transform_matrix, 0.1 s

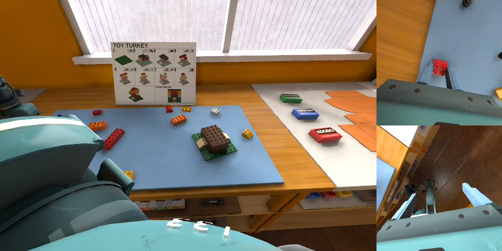R 359 -319 300, 0 0 -100, 0 -100 0, 110. L 43 763 28, -1 0 -100, 73 -68 -1, 30. Base. Head 38 41. Camera 96 52 415, 59 46 -66, 61 -79 0
right matrix: 1.000 0.000 0.000 0.359 0.000 -1.000 0.001 -0.319 0.000 -0.001 -1.000 0.300; gripper: 0.110
left matrix: 0.683 0.730 -0.006 0.043 0.730 -0.683 0.001 0.763 -0.003 -0.005 -1.000 0.028; gripper: 0.030
base: 0.000 0.000 0.000
head: 0.660 0.719

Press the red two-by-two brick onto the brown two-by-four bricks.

left matrix: 0.683 0.730 -0.007 0.043 0.730 -0.683 0.002 0.763 -0.003 -0.006 -1.000 0.034; gripper: 0.000
head: 0.659 0.719
